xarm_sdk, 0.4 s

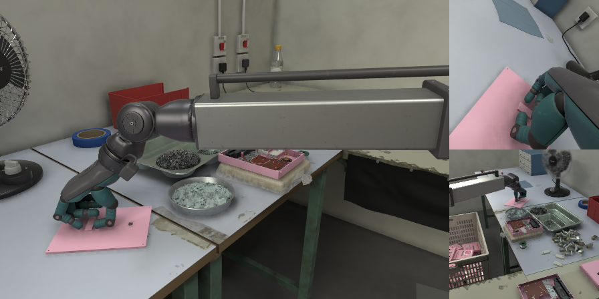R 933 -211 721, 0 0 -100, 100 0 0, 5, tips 17 31 104, 18 65 104, 6 36 87, -9 31 78, -18 32 70. Camera 747 348 1097, -11 -92 -37, -99 11 1
arm.set_servo_cartesian([933.2, -210.9, 720.7, -179.7, 0.2, 90.0])
arm.set_gripper_position(42)
arm.move_thumb(17.3, 30.8, 104.0)
arm.move_index(18.0, 64.5, 104.3)
arm.move_middle(6.1, 36.3, 86.7)
arm.move_ring(-8.7, 31.3, 78.1)
arm.move_little(-18.5, 32.2, 70.3)

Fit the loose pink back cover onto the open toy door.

arm.set_servo_cartesian([933.0, -210.8, 720.0, -179.7, 0.2, 90.0])
arm.set_gripper_position(0)
arm.move_thumb(17.3, 35.8, 104.0)
arm.move_index(18.1, 60.5, 104.3)
arm.move_middle(5.8, 36.1, 87.0)
arm.move_ring(-9.0, 30.6, 76.9)
arm.move_little(-18.0, 32.5, 70.1)
